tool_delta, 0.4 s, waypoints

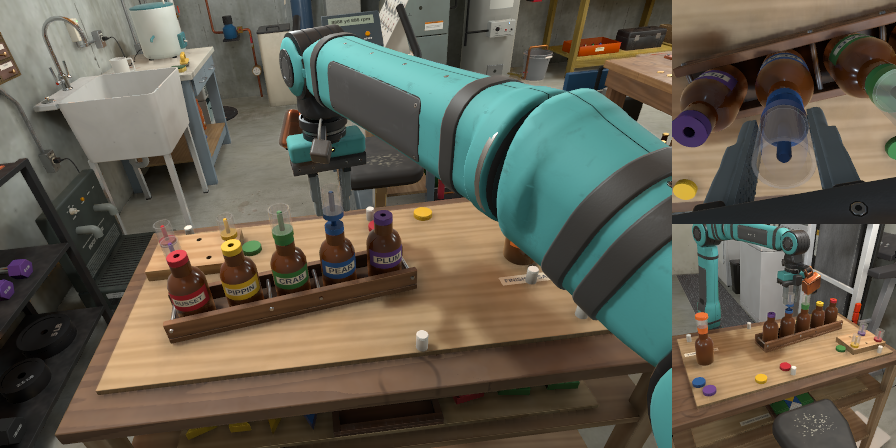R -36 355 581, 0 100 0, -98 0 -21, 34. Camera 553, -5 56 83, 100 8 0

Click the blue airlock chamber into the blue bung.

R500500529500500500490
